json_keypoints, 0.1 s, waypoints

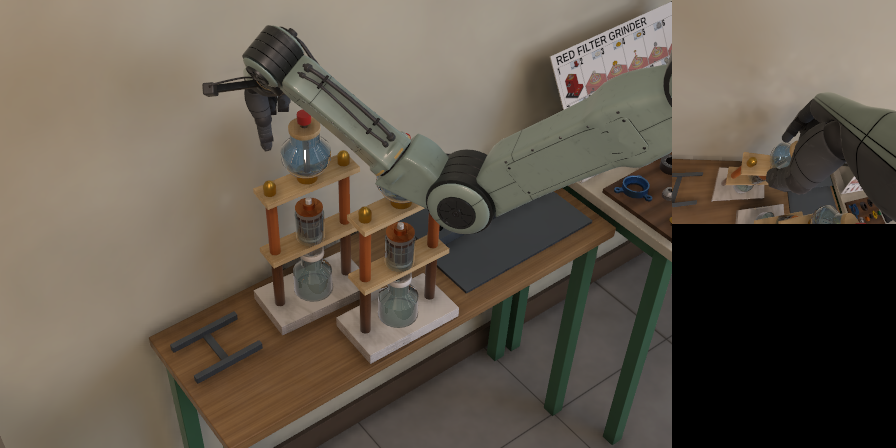R 741 162 507, 3 -2 -100, 79 -61 4, 31, tips 19 21 149, 19 91 150, 8 53 89, -14 48 79. Base. Camera -292 994 1509, 53 -51 -68, -71 -71 -2
{"arm": {"points": [737.5, 164.5, 626.4, 721.0, 177.4, 505.5, 761.3, 146.0, 507.5], "thumb": [19.5, 21.4, 148.7], "index": [19.3, 90.9, 150.0], "middle": [8.1, 52.5, 89.3], "ring": [-13.6, 48.2, 79.3]}, "base": [0.0, 0.0, 0.000]}

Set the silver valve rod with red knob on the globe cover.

{"arm": {"points": [734.3, 211.6, 615.7, 716.5, 225.6, 495.0, 757.5, 193.7, 496.5], "thumb": [19.6, 21.2, 148.7], "index": [19.0, 91.2, 149.9], "middle": [7.8, 52.6, 89.9], "ring": [-13.4, 49.0, 78.8]}, "base": [0.2, 0.0, 0.000]}
